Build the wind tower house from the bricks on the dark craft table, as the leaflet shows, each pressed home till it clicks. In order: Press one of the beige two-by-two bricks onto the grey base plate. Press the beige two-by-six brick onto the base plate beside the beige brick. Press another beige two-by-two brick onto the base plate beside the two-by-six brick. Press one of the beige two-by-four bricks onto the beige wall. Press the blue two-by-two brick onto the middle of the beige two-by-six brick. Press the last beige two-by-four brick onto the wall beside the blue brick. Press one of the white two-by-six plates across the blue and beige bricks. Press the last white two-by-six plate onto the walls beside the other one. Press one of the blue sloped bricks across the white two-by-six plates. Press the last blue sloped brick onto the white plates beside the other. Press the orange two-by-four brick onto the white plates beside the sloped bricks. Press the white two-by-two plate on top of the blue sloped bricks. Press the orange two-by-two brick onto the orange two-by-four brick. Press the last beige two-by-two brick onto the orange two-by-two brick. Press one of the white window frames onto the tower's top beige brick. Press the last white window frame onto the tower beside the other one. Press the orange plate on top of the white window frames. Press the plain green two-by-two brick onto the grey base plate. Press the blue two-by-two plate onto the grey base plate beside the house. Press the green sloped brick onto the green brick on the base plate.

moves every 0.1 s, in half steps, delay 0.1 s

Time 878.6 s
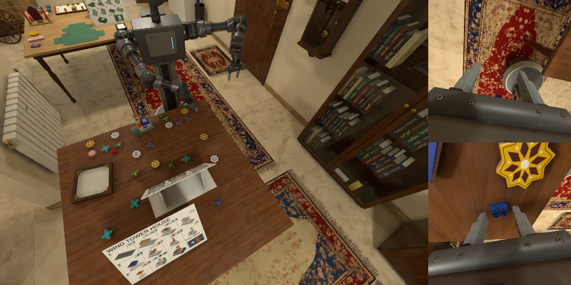C556 R472788527524594525428500570049e398702509 L552740573500600500413500451069e559660632

hold
R498502500500502500460
R500502500500502500460
R500502500500500500460
R500502500500500500464
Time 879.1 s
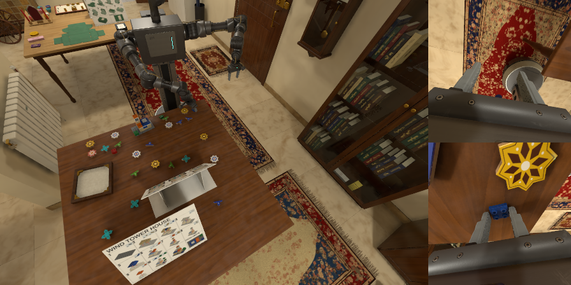C556 R472788527524594524429500570032e398703510 L552740573500600500413500451069e559660632

hold
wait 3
R490472500
R476446497
R452440481
R427454460
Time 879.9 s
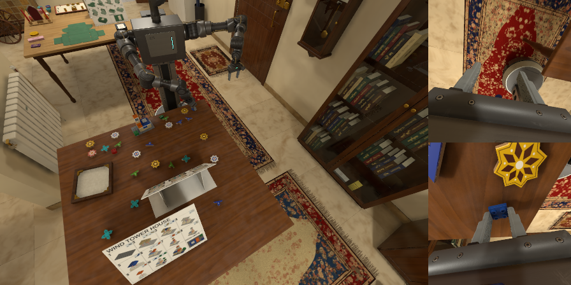C556 R470783526524594524429500571031e395700507 L552740573500600500413500451069e559660632

R415470442502502500500
R412480434e411472454
R414486432e417468460
R416486432500502500500e417470466
R416486434
